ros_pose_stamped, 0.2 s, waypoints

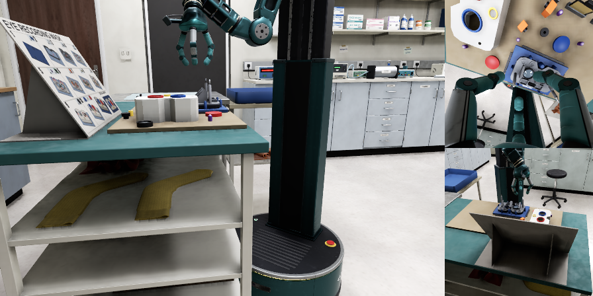R 384 -171 1043, -1 2 -100, -80 -60 0, 58, tips 0 -37 153, 32 19 153, -33 19 153. Base. Camera 1154 508 1014, -78 -58 -26, -59 80 -1
pose: {position: {x: 0.3838, y: -0.1710, z: 1.0434}, orientation: {x: -0.895, y: 0.446, z: 0.008, w: 0.005}}
gripper: {position: 0.0584}
thumb: {thumb_x: 0.0000, thumb_y: -0.0371, thumb_z: 0.1526}
index: {index_x: 0.0323, index_y: 0.0187, index_z: 0.1526}
middle: {middle_x: -0.0330, middle_y: 0.0190, middle_z: 0.1530}
base: {forward: 0.0000, left: 0.0000, turn_left: 0.000}

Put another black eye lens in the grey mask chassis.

pose: {position: {x: 0.4397, y: -0.1620, z: 1.0440}, orientation: {x: -0.886, y: 0.464, z: 0.011, w: 0.004}}
gripper: {position: 0.0588}
index: {index_x: 0.0325, index_y: 0.0186, index_z: 0.1525}
middle: {middle_x: -0.0333, middle_y: 0.0190, middle_z: 0.1532}
base: {forward: 0.0003, left: 0.0000, turn_left: 0.000}
